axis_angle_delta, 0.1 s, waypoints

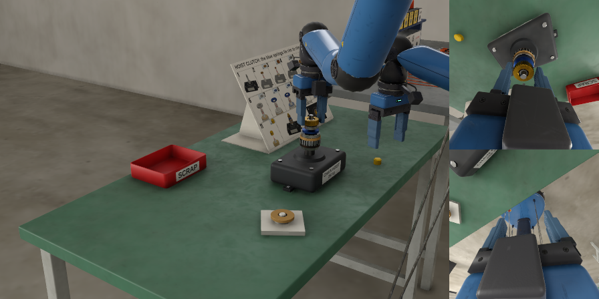R 361 -85 157, 0 1 -100, 1 -100 -1, 80. L 556 -1 171, 0 0 -100, 21 98 0, 48. Base. Camera -533 915 650, 80 -47 -37, -51 -86 -1

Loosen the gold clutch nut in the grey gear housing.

right position: 0.0 -0.1 0.1; rotation: -0.55 0.10 -0.83 0.5
left position: 0.0 0.0 0.0; rotation: -0.36 -0.03 0.93 0.4; gripper: 0.8
base: 0.0 0.0 0.0
